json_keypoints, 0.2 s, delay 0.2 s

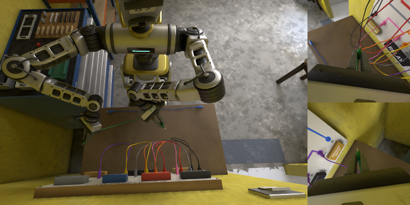R 459 -266 192, 65 -33 -69, -64 -73 -26, 12. L 385 94 234, 48 51 -71, 73 -68 1, 12. Base. Camera 552 64 952, -36 -1 -93, -2 100 0
{"right": {"points": [380.6, -226.5, 274.2, 468.7, -254.5, 196.0, 448.4, -277.6, 187.9]}, "left": {"points": [326.7, 32.8, 319.5, 396.4, 83.7, 234.6, 373.0, 105.3, 234.3]}, "base": [0.0, 0.0, 0.000]}

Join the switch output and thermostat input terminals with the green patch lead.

{"right": {"points": [406.3, -227.4, 318.3, 500.8, -226.0, 243.6, 492.9, -242.9, 236.0]}, "left": {"points": [354.3, -16.8, 367.8, 433.8, 15.2, 283.2, 423.4, 32.6, 282.4]}}
